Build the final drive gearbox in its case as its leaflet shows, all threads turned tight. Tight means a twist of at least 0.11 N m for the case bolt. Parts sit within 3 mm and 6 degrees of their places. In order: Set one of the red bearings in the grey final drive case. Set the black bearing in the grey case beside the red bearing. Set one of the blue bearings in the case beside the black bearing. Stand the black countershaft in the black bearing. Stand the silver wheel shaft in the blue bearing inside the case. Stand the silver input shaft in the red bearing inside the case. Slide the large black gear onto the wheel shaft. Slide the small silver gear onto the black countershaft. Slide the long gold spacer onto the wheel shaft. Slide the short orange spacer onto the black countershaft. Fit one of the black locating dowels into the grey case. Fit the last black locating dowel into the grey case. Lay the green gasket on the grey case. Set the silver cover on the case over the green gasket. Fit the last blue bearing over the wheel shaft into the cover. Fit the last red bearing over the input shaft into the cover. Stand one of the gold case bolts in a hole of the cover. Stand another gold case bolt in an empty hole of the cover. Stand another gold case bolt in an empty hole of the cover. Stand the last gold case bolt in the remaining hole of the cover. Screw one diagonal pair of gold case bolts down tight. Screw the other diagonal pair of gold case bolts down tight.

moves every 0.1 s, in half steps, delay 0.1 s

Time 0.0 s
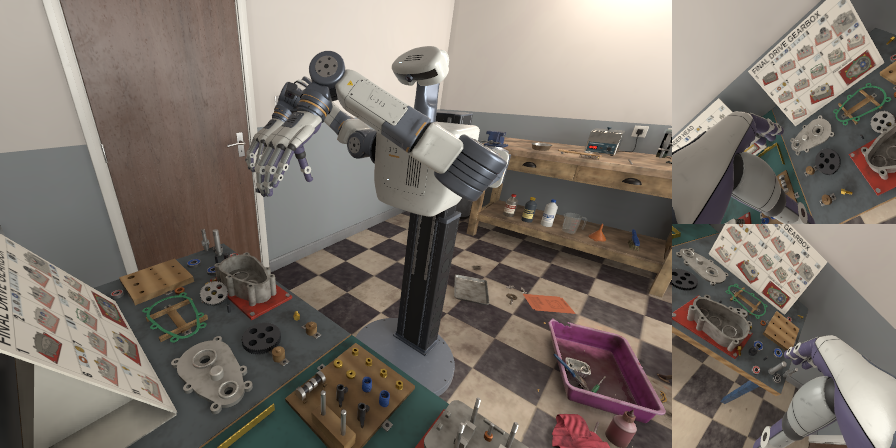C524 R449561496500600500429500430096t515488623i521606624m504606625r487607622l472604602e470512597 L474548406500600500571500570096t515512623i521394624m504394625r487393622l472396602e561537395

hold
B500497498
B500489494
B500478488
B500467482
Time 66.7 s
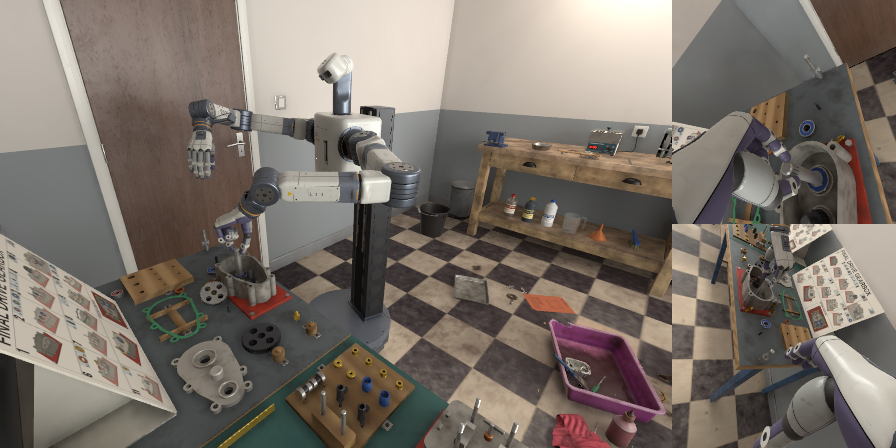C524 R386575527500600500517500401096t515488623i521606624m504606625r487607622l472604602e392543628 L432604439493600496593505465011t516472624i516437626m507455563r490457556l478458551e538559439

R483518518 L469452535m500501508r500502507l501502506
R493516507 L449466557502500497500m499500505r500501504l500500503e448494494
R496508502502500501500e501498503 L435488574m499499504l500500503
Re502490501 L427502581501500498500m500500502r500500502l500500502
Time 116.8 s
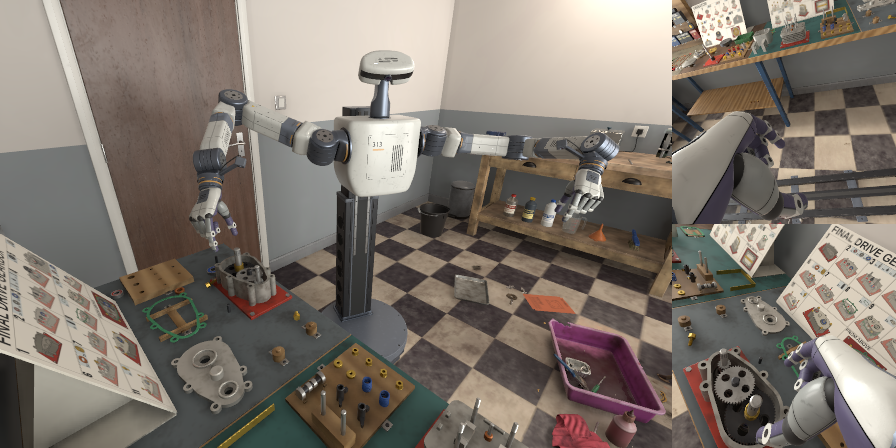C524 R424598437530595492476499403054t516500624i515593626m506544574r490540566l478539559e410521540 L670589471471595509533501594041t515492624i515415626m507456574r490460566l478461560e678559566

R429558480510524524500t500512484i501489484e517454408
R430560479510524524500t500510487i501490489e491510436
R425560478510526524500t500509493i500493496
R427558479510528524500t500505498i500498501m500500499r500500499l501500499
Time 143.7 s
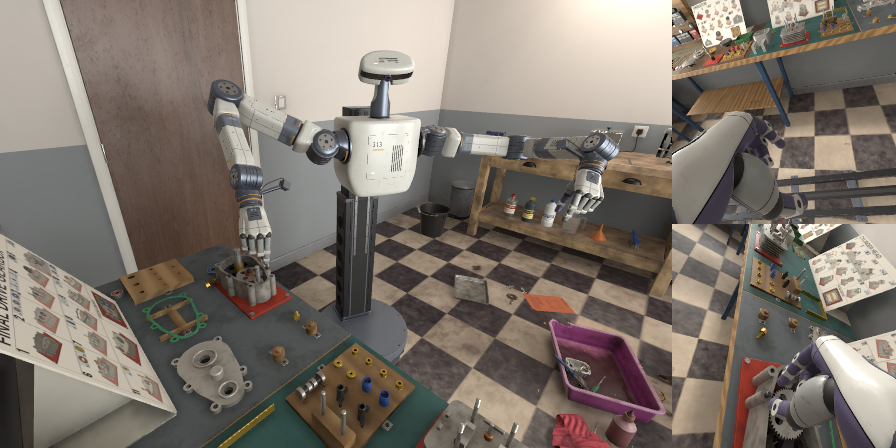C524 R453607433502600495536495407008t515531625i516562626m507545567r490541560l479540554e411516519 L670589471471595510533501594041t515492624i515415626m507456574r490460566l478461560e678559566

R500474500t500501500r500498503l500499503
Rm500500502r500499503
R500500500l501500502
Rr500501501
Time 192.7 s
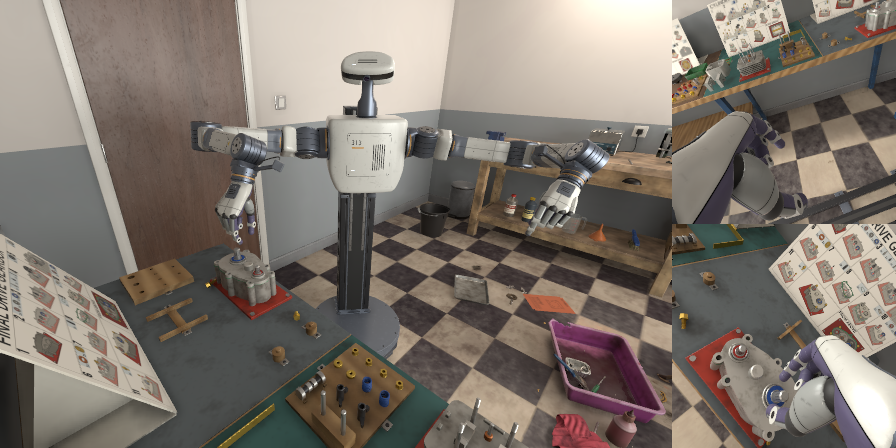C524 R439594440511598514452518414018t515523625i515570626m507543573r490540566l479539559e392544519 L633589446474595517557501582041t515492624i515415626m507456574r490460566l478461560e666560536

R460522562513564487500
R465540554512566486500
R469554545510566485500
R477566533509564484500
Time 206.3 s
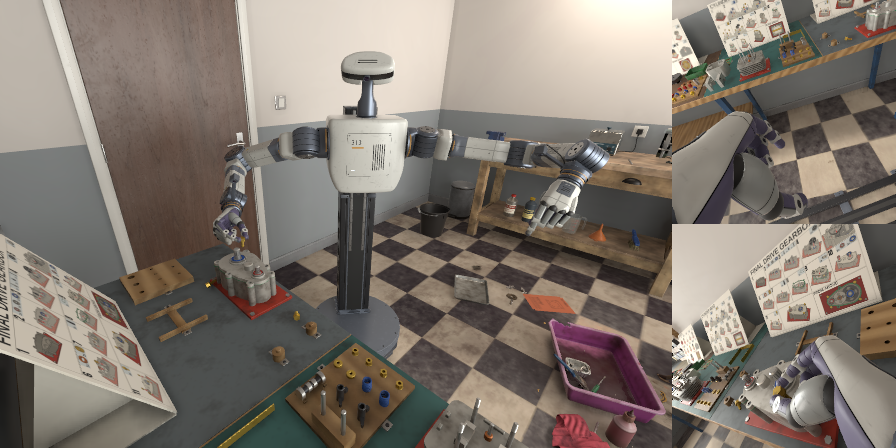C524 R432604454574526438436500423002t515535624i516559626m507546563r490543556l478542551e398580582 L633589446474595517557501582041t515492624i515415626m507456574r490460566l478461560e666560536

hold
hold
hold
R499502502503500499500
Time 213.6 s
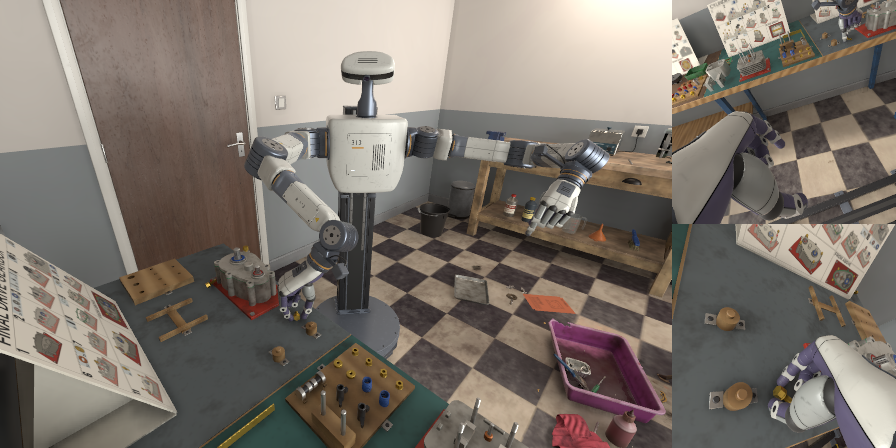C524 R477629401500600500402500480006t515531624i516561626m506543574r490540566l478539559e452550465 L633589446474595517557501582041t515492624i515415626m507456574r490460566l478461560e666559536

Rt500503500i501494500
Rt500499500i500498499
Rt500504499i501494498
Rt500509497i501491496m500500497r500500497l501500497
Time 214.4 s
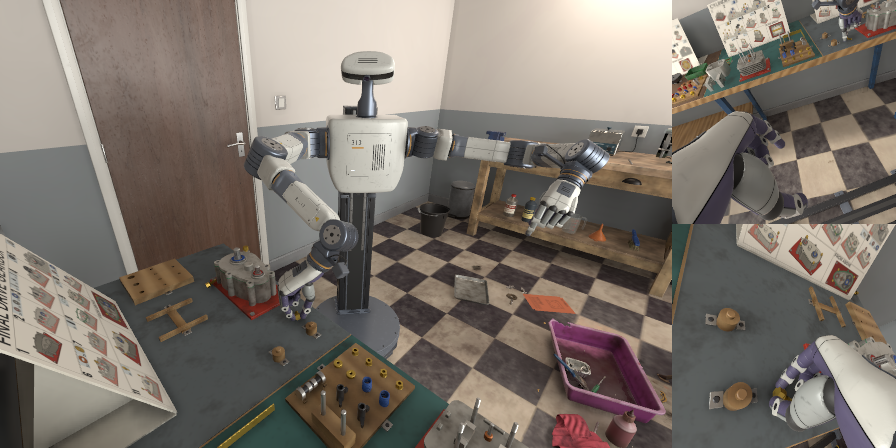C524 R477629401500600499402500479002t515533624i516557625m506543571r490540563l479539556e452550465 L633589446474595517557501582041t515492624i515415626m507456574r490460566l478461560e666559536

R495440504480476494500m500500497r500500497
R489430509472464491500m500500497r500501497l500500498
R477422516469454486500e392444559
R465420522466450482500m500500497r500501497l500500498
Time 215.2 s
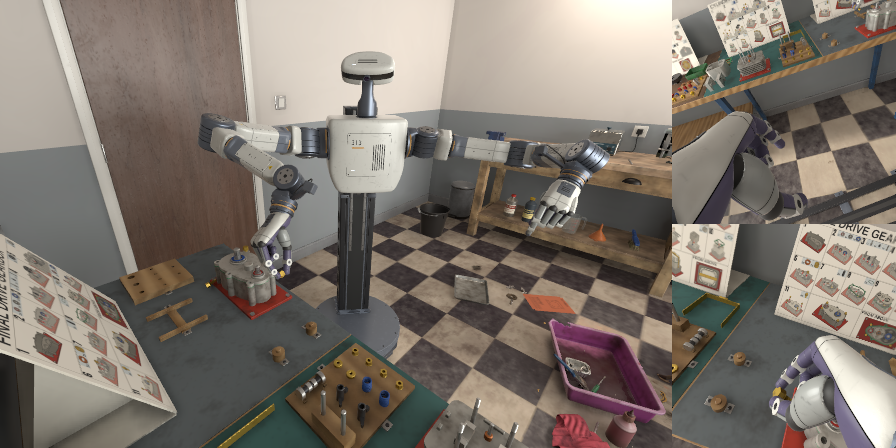C524 R466601408531590469430500429002t515533624i516557625m506544564r490541557l479540552e411537490 L633589446474595517557501582041t515492624i515415626m507456574r490460566l478461560e666560536

R423486545478450468500m500501499r499502499l500501499
R425496543483454469500
R436500534486464474500
R453500523490474479500
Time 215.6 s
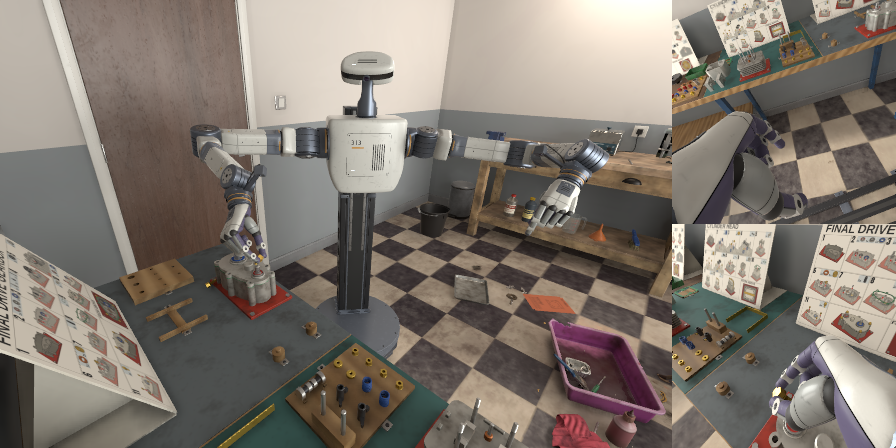C524 R451597417560576473458501409003t515533624i516557625m507545563r490543556l478542551e391548520 L633589447474595517557501582041t515492624i515415626m507456574r490460566l478461560e666560536

R464502517494478484500
R464502517496478485500
R463504518496478485500
R463504518494478484500
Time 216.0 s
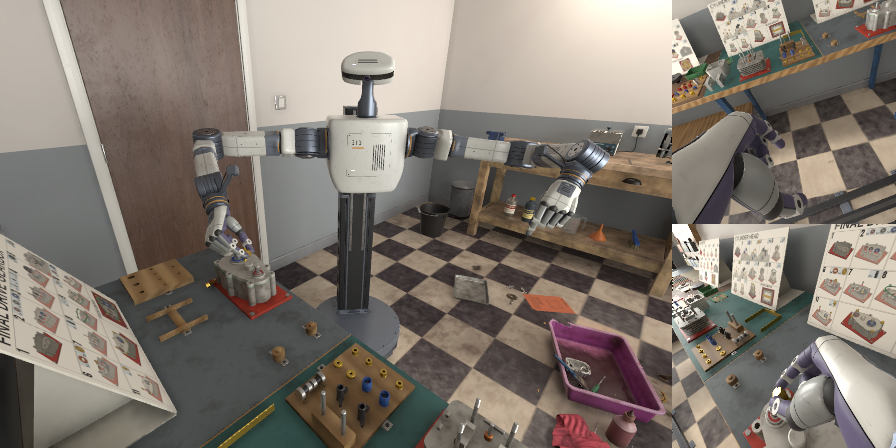C524 R444597421572566481474501404003t515533624i516557625m507545563r490543556l478542551e388553531 L633589446474595517557501582041t515492624i515415626m507456574r490460566l478461560e666560536

R463502518495478482500
R462502520496476481500
R462502520496474481500
R469500517497478483500
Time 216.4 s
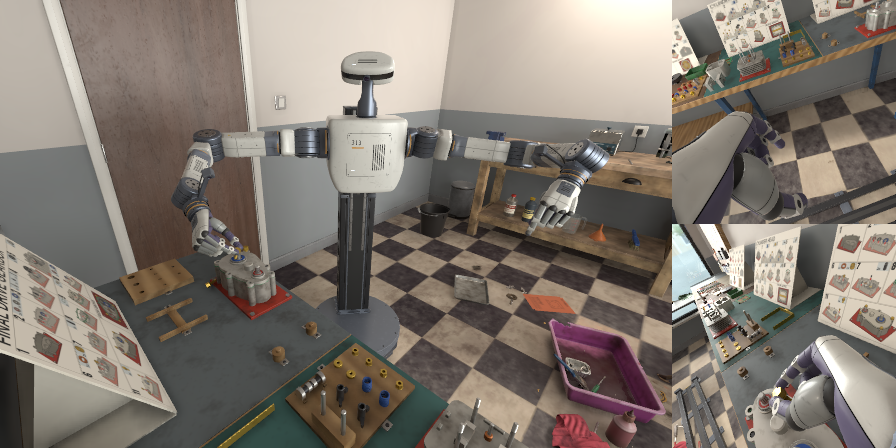C524 R436598426582556492489501401003t515533624i516557625m507545563r490543556l478542551e388554533 L633589446474595517557501582041t515492624i515415626m507456574r490460566l478461560e666560536

R480498511498484489500e501504488
R488500507500490493500t502508498i501492498e502504489
R489502505500492493500e502506494
R491502506500492493500e500514493
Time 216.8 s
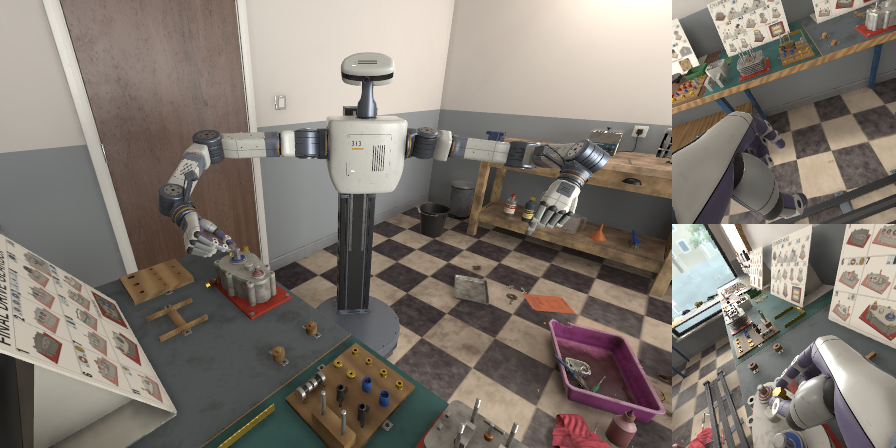C524 R432597428587549500500500400003t515533624i516557626m507545563r490543556l478542551e388555531 L633589446474595517557501582041t515492624i515415626m507456574r490460566l478461560e666560536

R488506507499490494500e501520491
R484508509500490493500e502524494
R483504508500492493500e504522498
R485504507502494494500e504524498
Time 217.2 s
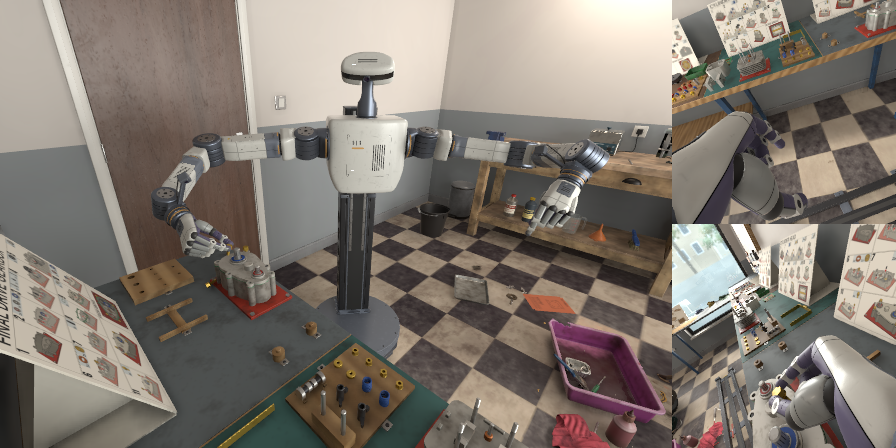C524 R429598430589545506506500400003t516533624i516557626m507545563r490543556l478542551e389559530 L633589446474595517557501582041t515492624i515415626m507456574r490460566l478461560e666560536

R488502507502494494500e504524498
R488500507500492493500
R488502507500492493500
R489502505499492494500
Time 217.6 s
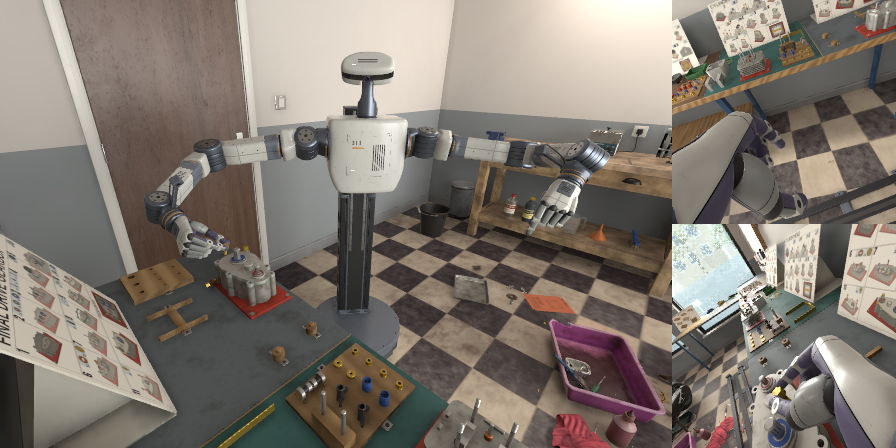C524 R426598431591541511512500401003t516533624i516557626m507545563r490543556l478542551e389563529 L633589446474595517557501582041t515492624i515415626m507456574r490460566l478461560e666560536

R489502505499492494500
R482506509501488491500
R463516518504476481500e521560456
R455530520505468475500e539588432
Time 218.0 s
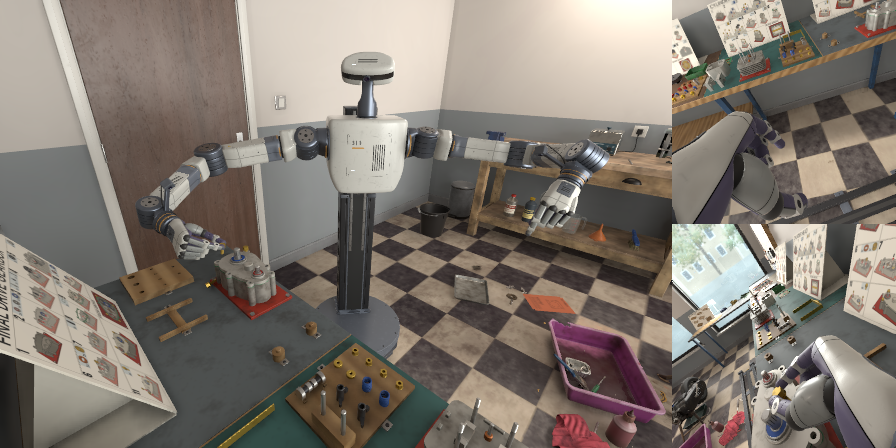C524 R423599433592536517519500402003t516533624i516557626m507545563r490543556l478542551e390565527 L633589447474595517557501582041t515492624i515415626m507456574r490460566l478461560e666560536

R464544517507470478500e548586426
R484536509505480486500
R499520504503490492500
hold
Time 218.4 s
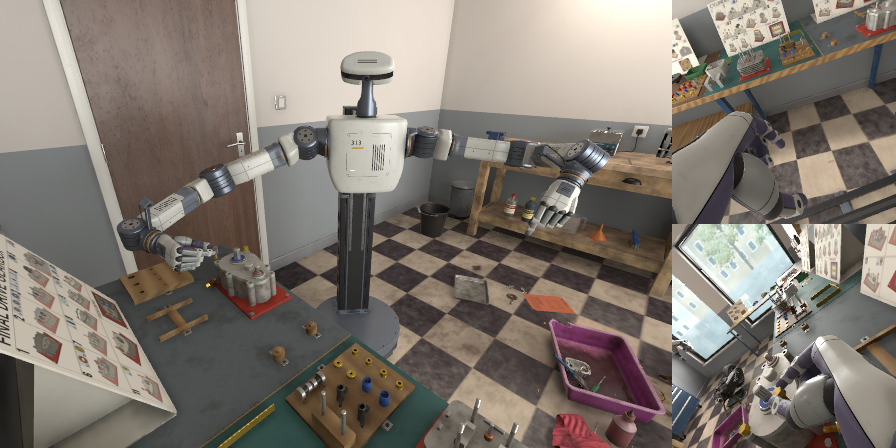C524 R417605436591523534535500406003t516533624i516557626m507545563r490543556l478542551e398580514 L632590446474595517557501582041t515492624i515415626m507456574r490460566l478461560e666560536

hold
hold
hold
R500502500499498502500
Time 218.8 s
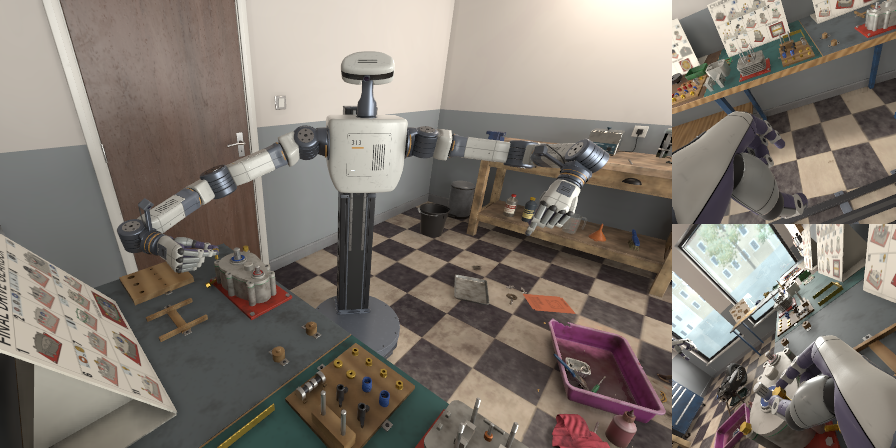C524 R417606437591522535536500407003t516533624i516557626m507545563r490543556l478542551e399581513 L633589446474595517557501582041t515492624i515415626m507456574r490460566l478461560e666560536

R500506500
R500510500497500501500e507512497
R498512499e507514497
R497512501e506512499
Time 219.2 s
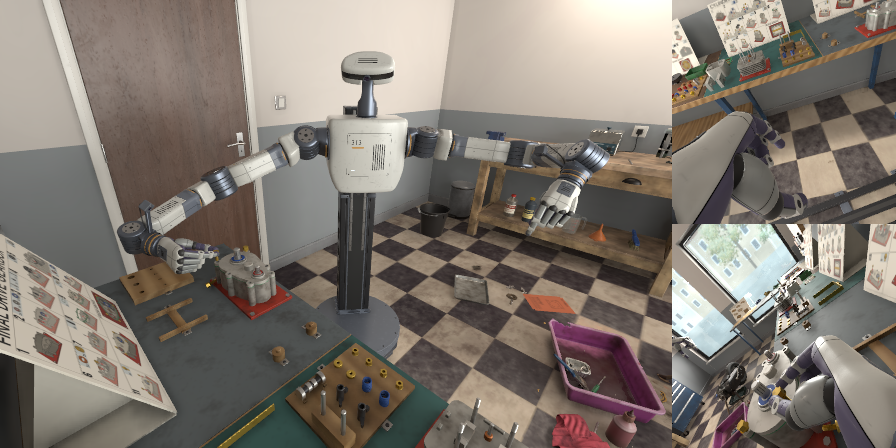C524 R417607437591523535537499407003t516533624i516557626m507545563r490543556l478542551e400582512 L633589446474595517557501582041t515492624i515415626m507456574r490460566l478461560e666559536

R500510500e506510499
Re504508498
hold
hold
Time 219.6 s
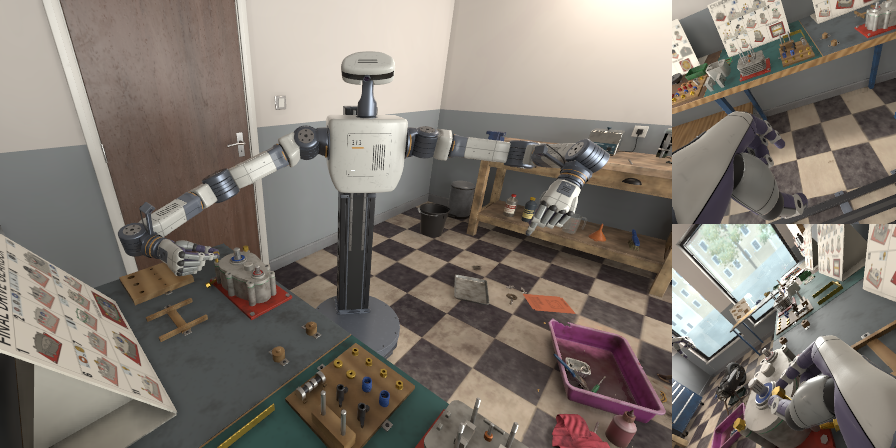C524 R417608437591523535537498407003t517533624i516557626m507545563r490543556l478542551e401584512 L633589447474595517557501582041t515492624i515415626m507456574r490460566l478461560e666560536

R498500499t499507498i502491497
R500496500
R500490500e498502506
R499486502e498504506
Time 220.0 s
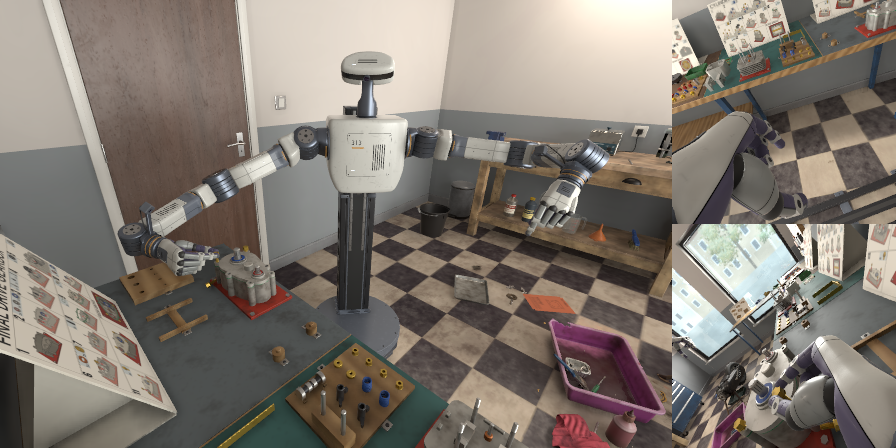C524 R417608436591523535537499407003t515533624i517557626m507545563r490543556l478542551e401584512 L633589446474595517557501582041t515492624i515415626m507456574r490460566l478461560e666560536

R500490500
hold
hold
hold
R500500500502500501500
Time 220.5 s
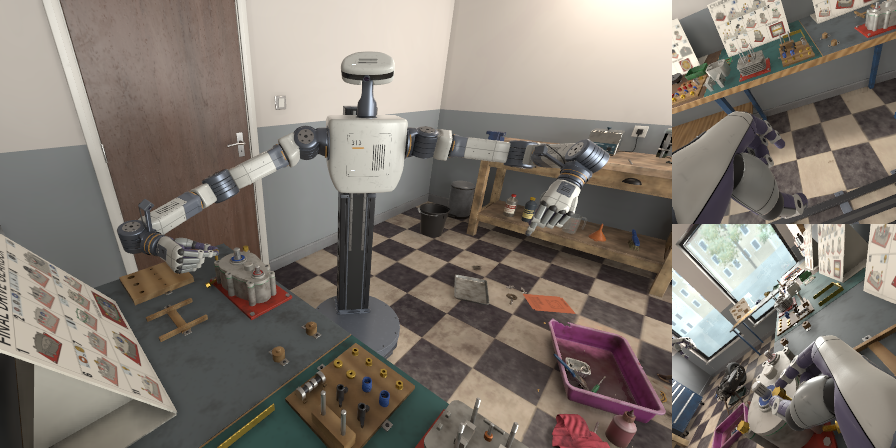C524 R417606436591523535537499407002t515533624i517557626m507545563r490543556l478542551e401584512 L633589446474595517557501582041t515492624i515415626m507456574r490460566l478461560e666560536

hold
R500506500501500503500
R500512500
R500512500
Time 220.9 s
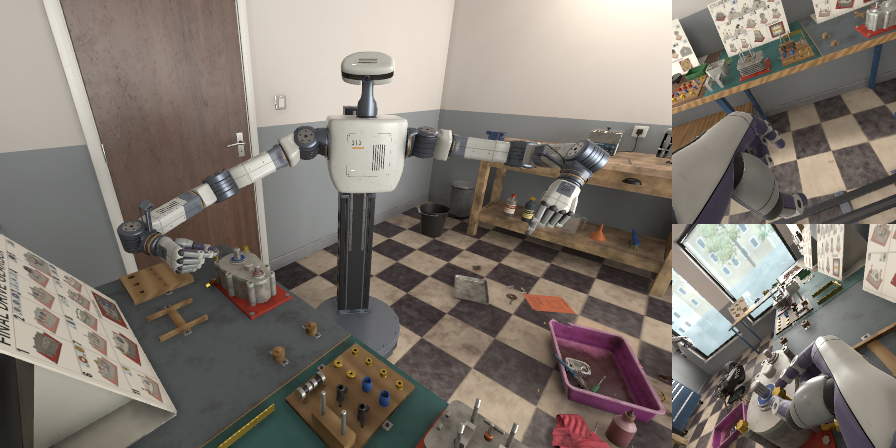C524 R417607436590524535537500407002t515533624i517557626m507545563r490543556l478542551e401584512 L633589446474595517557501582041t515492624i515415626m507456574r490460566l478461560e666560536

R500510500
R500506500
hold
R500504500
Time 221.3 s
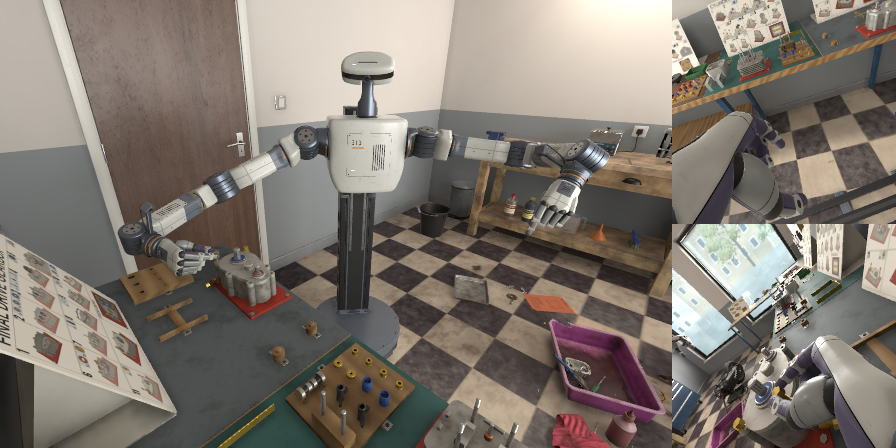C524 R417608437590524535537500407003t516533624i517557626m507545563r490543556l478542551e401585512 L633589447474595517557501582041t515492624i515415626m507456574r490460566l478461560e666560536

hold
hold
R500500500
R500496500t501507498
R500490500
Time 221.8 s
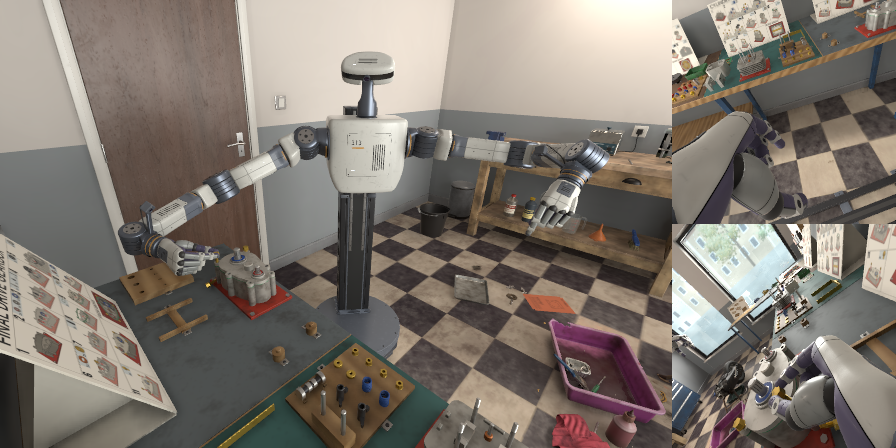C524 R417608437590524535537500407003t516533624i517557626m507545563r490543556l478542551e401585512 L633589446474595517557501582041t515492624i515415626m507456574r490460566l478461560e666560536

R500486500
hold
R499496502
hold
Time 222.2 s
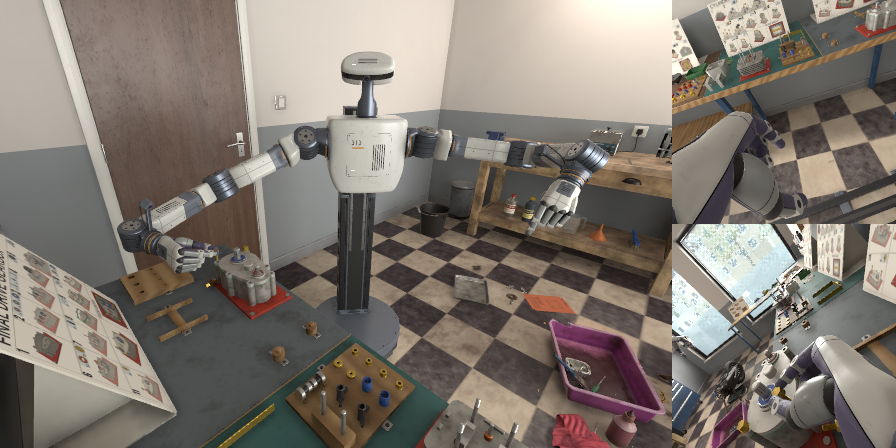C524 R417606437590524535537500407003t516533624i517557626m507545563r490543556l478542551e400584513 L633589447474595517557501582041t515492624i515415626m507456574r490460566l478461560e666560536

R500500500
hold
R501502498503500499500
R501502498504502501500
R500506500
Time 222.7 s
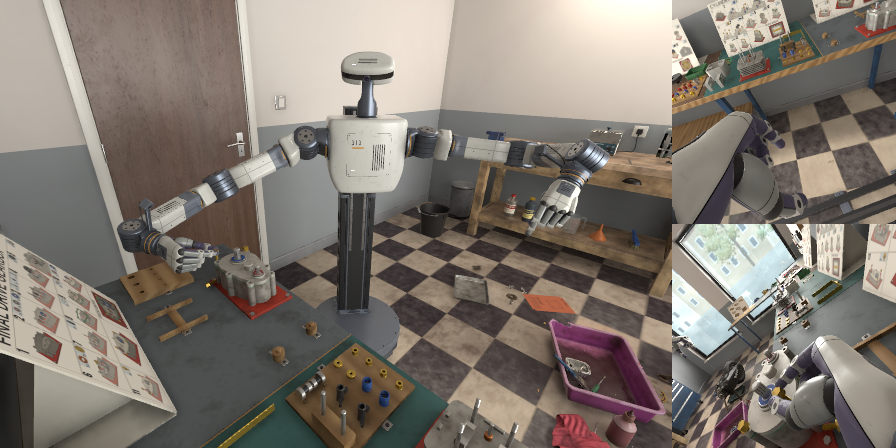C524 R417606436590524536536501407003t516533624i517557626m507545563r490543556l478542551e400584513 L633589446474595517557501582041t515492624i515415626m507456574r490460566l478461560e666560536

R499510502
R500514500
R501512498
hold
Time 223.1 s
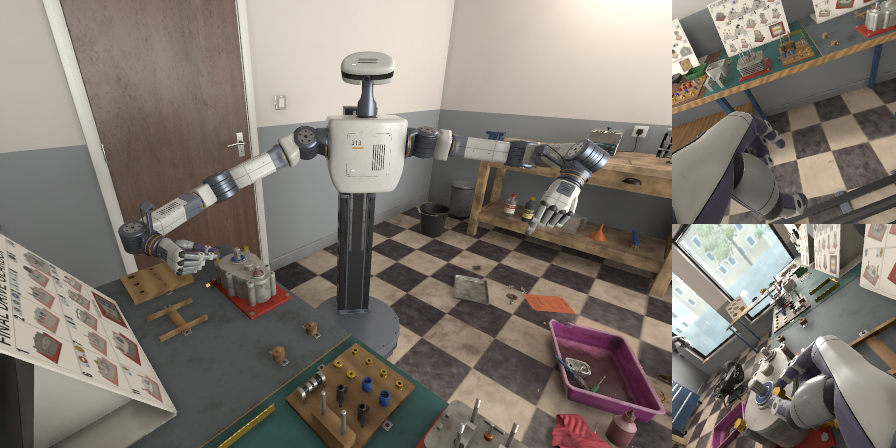C524 R417608437591524535536502407003t516533624i517557626m507545563r490543556l478542551e400585513 L633589446474595517557501582041t515492624i515415626m507456574r490460566l478461560e666560536

R500502500
hold
hold
R500506500
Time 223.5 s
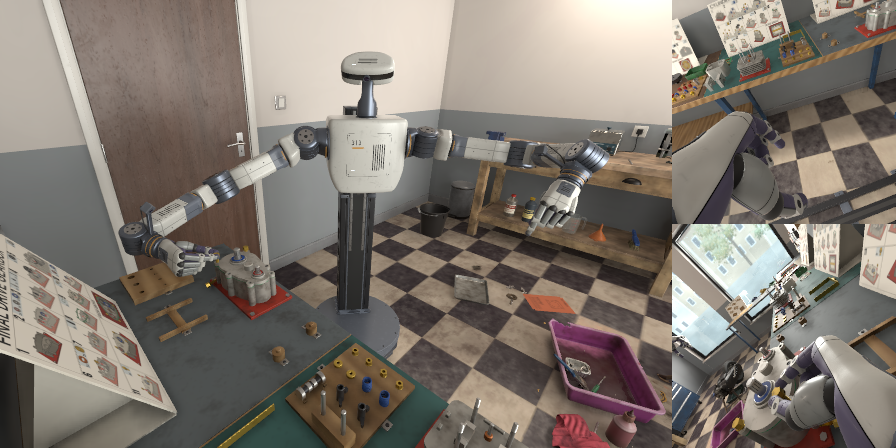C524 R417609436591524535536502407003t516533624i517557626m507545563r490543556l478542551e401585513 L633589446474595517557501582041t515492624i515415626m507456574r490460566l478461560e666560536

R500512500
R500516500
R500514500
R500508500
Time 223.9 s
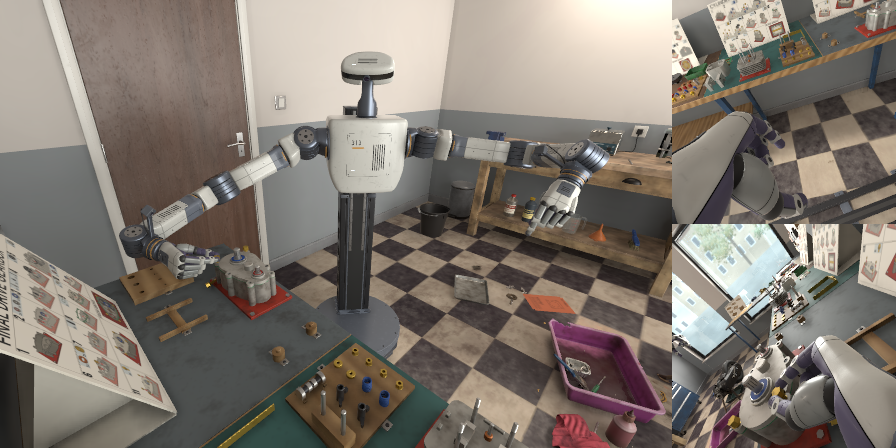C524 R417612436591524535536502407003t516533624i517557626m507545563r490543556l478542551e402586512 L633589446474595517557501582041t515492624i515415626m507456574r490460566l478461560e666560536

R500502500
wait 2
Rt501504499i500496499
Rt499500500i500499500
Rt500498500i500502500
Rt500496500i500504500
Rt500492500i499510499m500500502r500499502l500499501
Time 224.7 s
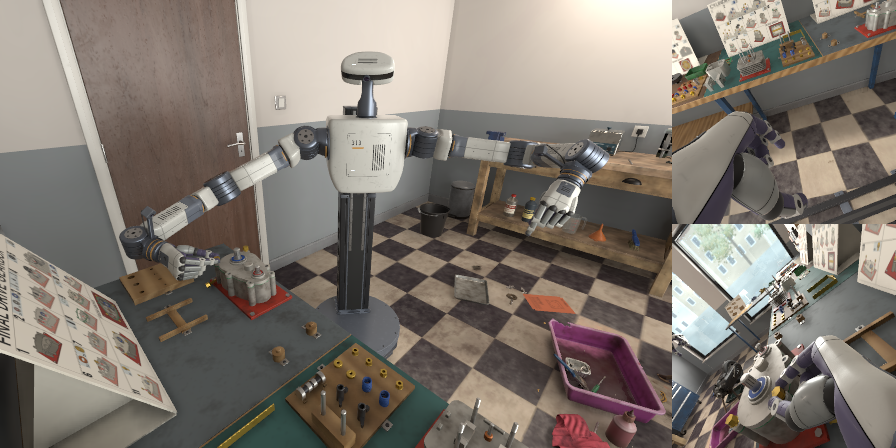C524 R417612436591524535536502407006t516531624i517559626m507545563r490543556l478542551e402586511 L633589446474595517557501582041t515492624i515415626m507456574r490460566l478461560e666560536

Rm500497504r501496503l501498505
Rt499498500m500499507r500499505l500499504
Ri499502500m500500506r500499503l501498504
Ri499500500m500501506r500501505l501499504
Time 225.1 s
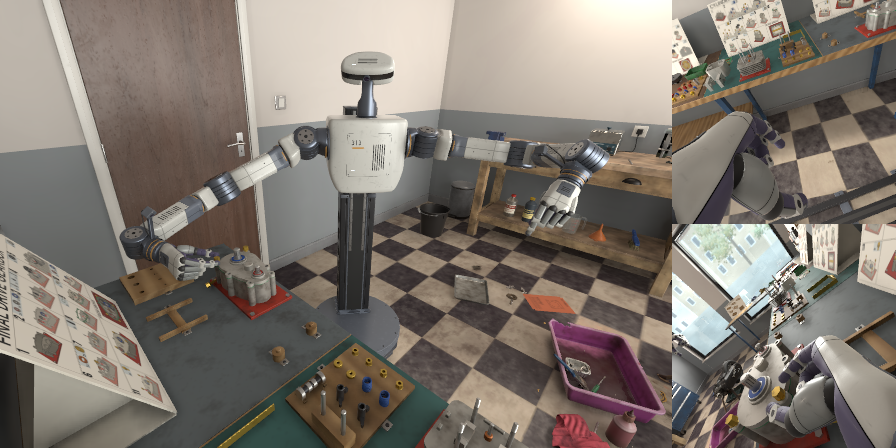C524 R417612436591524535536502407015t516525624i516567625m507543568r490541560l478540555e402586511 L633589446474595517557501582041t515492624i515415626m507456574r490460566l478461560e666560536

Rm500500502l501499504
R500492500i500499500m500500502r500501503
R500478500m500500502r500500502
R497468498498496506500l500500501
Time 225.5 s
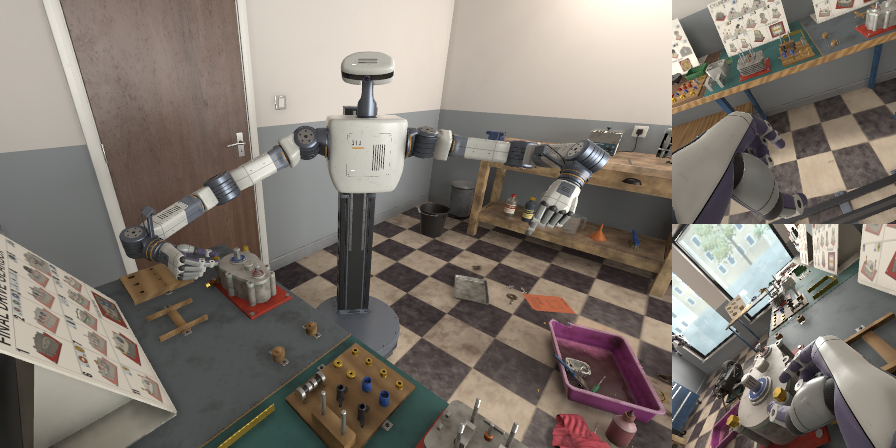C524 R417610436591524535536502407014t515526624i515567625m507543572r490541564l479539559e401586512 L633589446474595517557501582041t515492624i515415626m507456574r490460566l478461560e666560536

R492466497495492514500
R485476490490488522500r500499501
R475496483485486533500
R474520482480482540500
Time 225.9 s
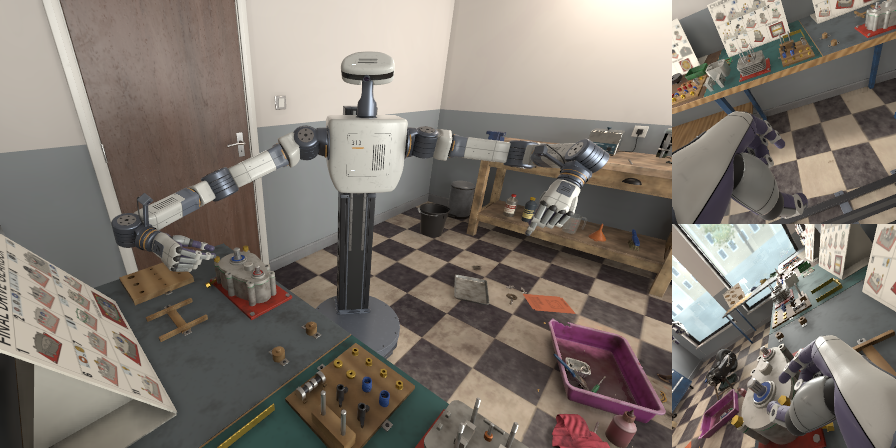C524 R415606435585536539541501409014t515526624i515567625m507543574r490540565l479539560e401582510 L633589447474595517557501582041t515492624i515415626m507456574r490460566l478461560e666560536

R482538488478478543500
R492546494476478542500
R498546499476480539500
R500542500479482531500
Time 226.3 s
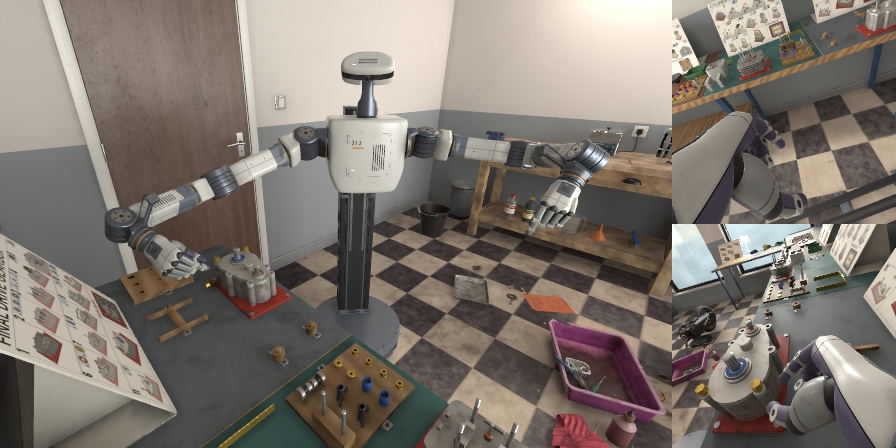C524 R411615433564565541554501416014t515526624i515567625m507543574r490540566l479539560e404578502 L633590446474595517557501582041t515492624i515415626m507456574r490460566l478461560e666560536

R502536501483488522500
R501526498488494514500
R500512500495498507500
hold
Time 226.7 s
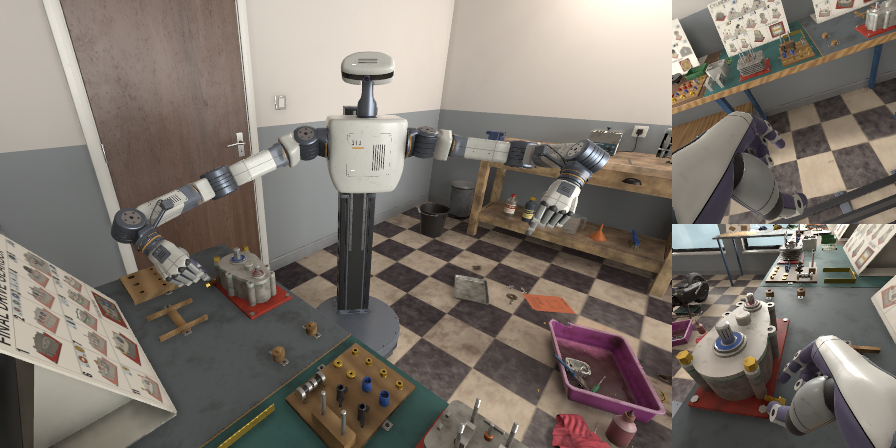C524 R410622433550578538560500420014t515526624i515567625m507543574r490540566l479539560e402579506 L633589446474595517557501582041t515492624i515415626m507456574r490460566l478461560e666560536

hold
hold
R500514500500496500500
R500528500500494500500
R501532498501494498500
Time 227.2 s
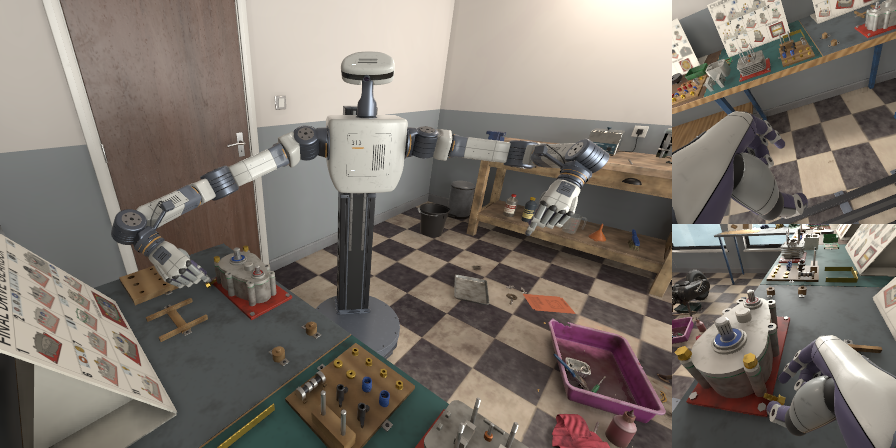C524 R410624433549578539562500421014t515526624i515567625m507543574r490540566l479539560e403579505 L633589447474595517557501582041t515492624i515415626m507456574r490460566l478461560e666560536

R499528497500494500500
R500522500500494500500
R502516501
R500508500
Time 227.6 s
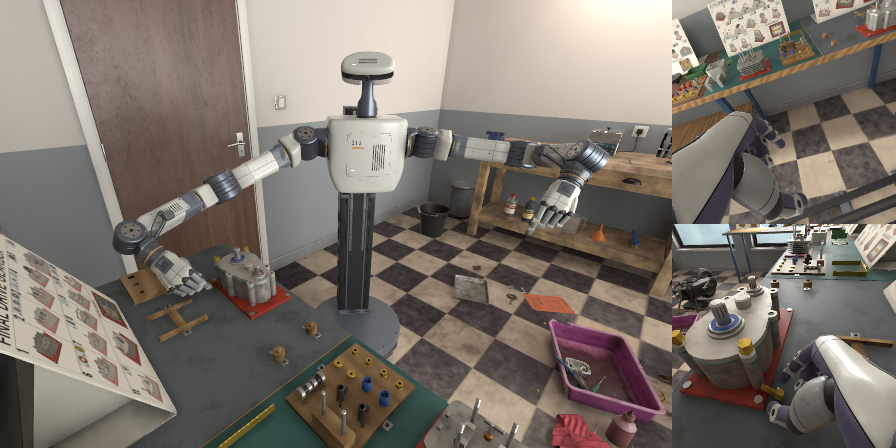C524 R410629433548578541565500424014t515526624i515567625m507543574r490540566l479539560e407581500 L633589446474595517557501582041t515492624i515415626m507456574r490460566l478461560e666560536

R500504500
Ri500499500
Rt500504499i501495499m500500499r500500499l500501499
Rm500500497r500500497l501500497
Rt500505499i500495499
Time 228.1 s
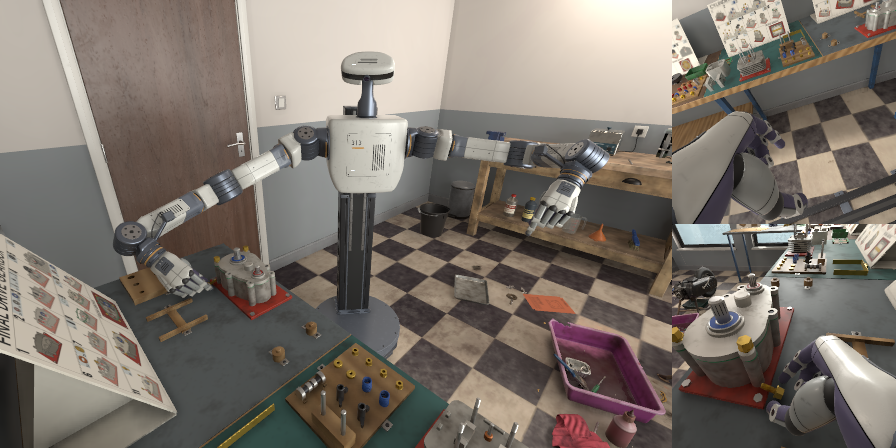C524 R410630433548578541565500424013t516527624i516566625m507543573r490540566l479539559e407581500 L633589446474595517557501582041t515492624i515415626m507456574r490460566l478461560e666560536

Rt500504499i500497499m500500497r500500497l501500497
Rt500504499i500497499m500500497r500500497l500500497
Rt499504499i500497499m500500497r500500497
Rt500502500i500498500m500500497r500500497l500501498
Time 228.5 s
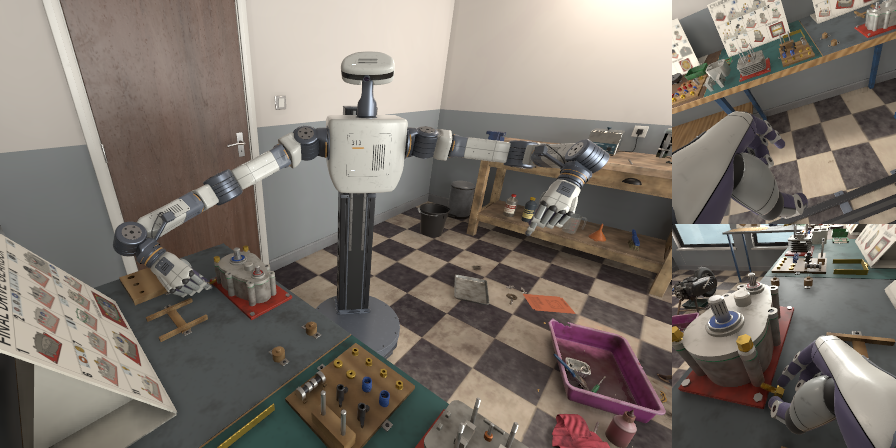C524 R411630433548578541565500424005t516532623i516561624m507543569r490540562l479539556e407581500 L633589446474595517557501582041t515492624i515415626m507456574r490460566l478461560e666560536

R500496500t500499501i500501501m500500497r500501498
R500480500m500501499
R500458500t500500501i500500501r499501500e483480510
R500434500t500501500i500499500m499500501r499501501l500500501
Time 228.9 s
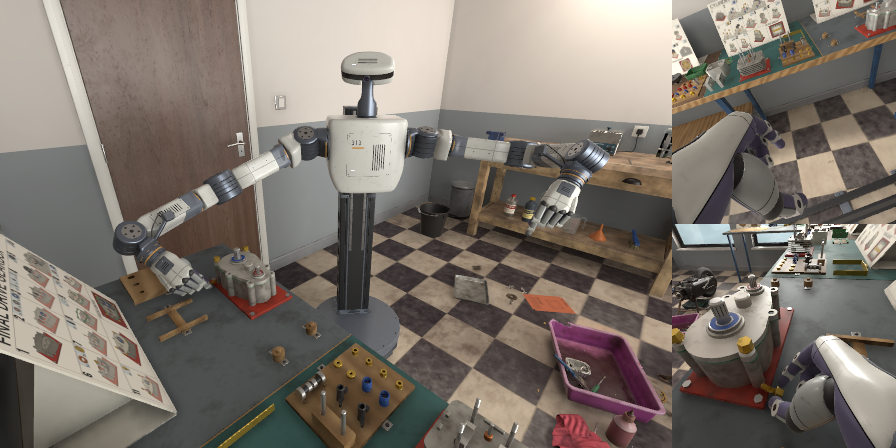C524 R411628433548578541565500424005t516532623i516561625m507544566r491541559l479540554e406581500 L633589446474595517557501582041t515492624i515415626m507456574r490460566l478461560e666560536

R500418500499500502500t499502501i499498501m499500508r500499507l500499506
R502420501490502510500t499503501i500497501r500499507
R503432502483504522500i500496501m500500506
R505462503486504517500t500505500i501494500
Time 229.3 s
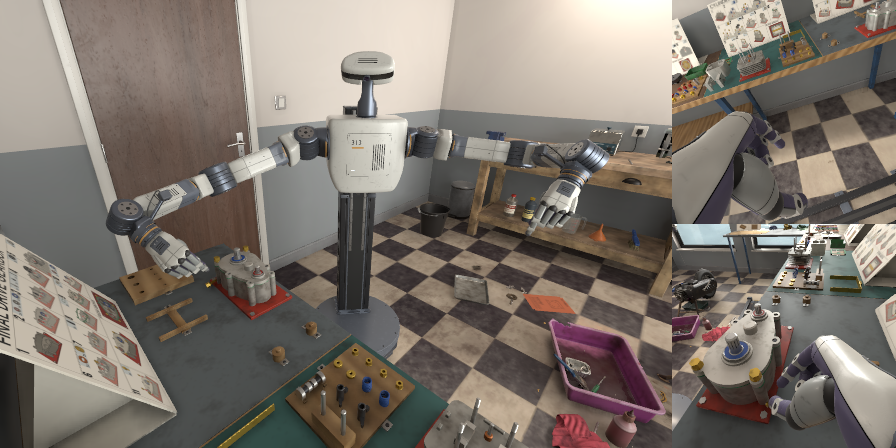C524 R411613433546580539564500423003t515533624i516560626m506544573r490540565l479539558e401575506 L633589446474595517557501582041t515492624i515415626m507456574r490460566l478461560e666559536

Rt500506500i501493500
Ri501494499
R499502497t500505500
R500500500500500500500
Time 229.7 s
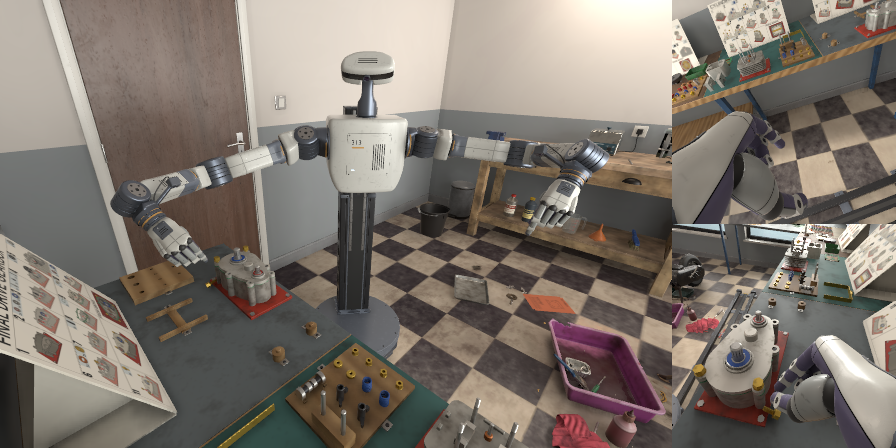C524 R411609433540586532563500422000t515539625i517553626m506544574r490540566l479539560e397573511 L633589447474595517557501582041t515492624i515415626m507456574r490460566l478461560e666560536

Rt500498500i499503501
Rt500491500i499510501
Rt500487499i498515500
Ri499514500
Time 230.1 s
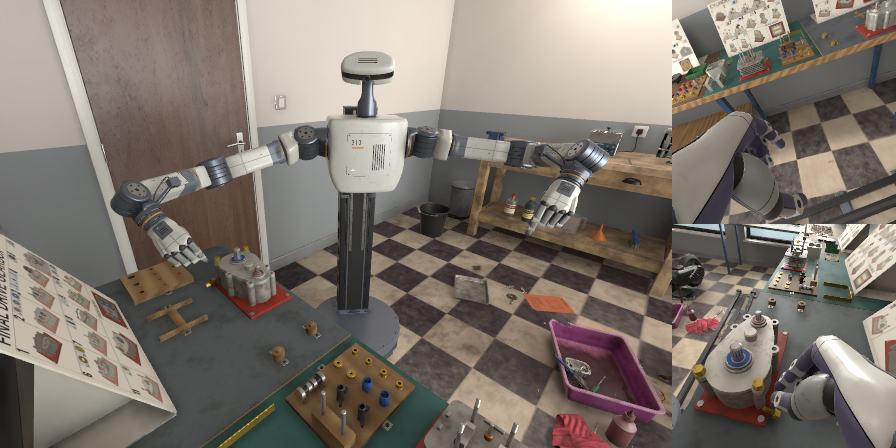C524 R411608433540586532563500422000t515538625i516557627m506544574r490540566l479539560e397573512 L633589447474595517557501582041t515492624i515415626m507456574r490460566l478461560e666559536

Ri499510499
Ri500502498
hold
Ri500498499
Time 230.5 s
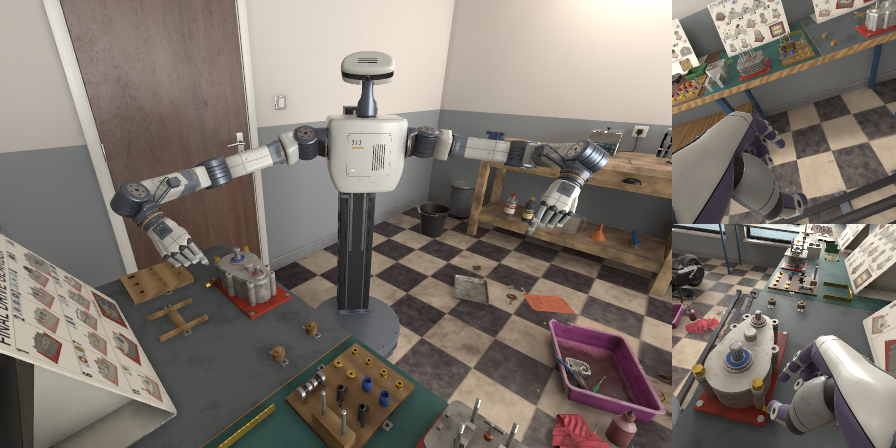C524 R411609433540586532563500422013t515527624i515567625m506544574r490540566l479539560e397573512 L633589446474595517557501582041t515492624i515415626m507456574r490460566l478461560e666559536

hold
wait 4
R500484500
R498476499502500497500
R498506499505502493500
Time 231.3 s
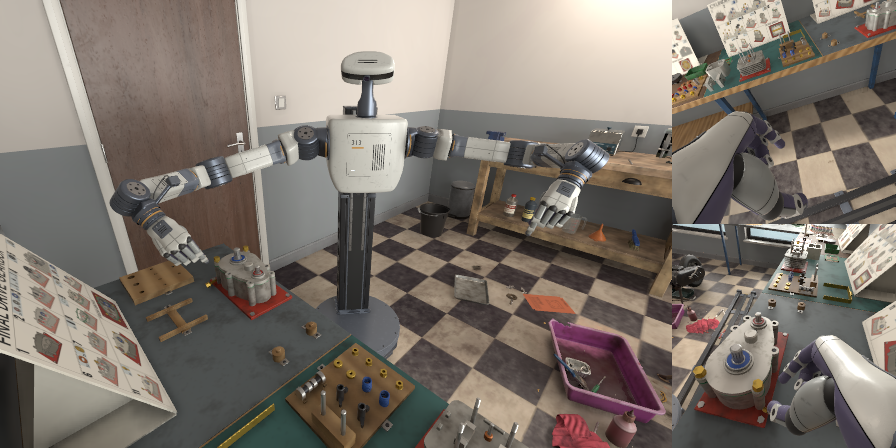C524 R411607433540586533563500422013t515527624i515567625m506544574r490540566l479539560e397572511 L633589446474595517557501582041t515492624i515415626m507456574r490460566l478461560e666560536

R498548499510504490500
R496568499511504488500
R496564499508502488500
R498550499506502492500
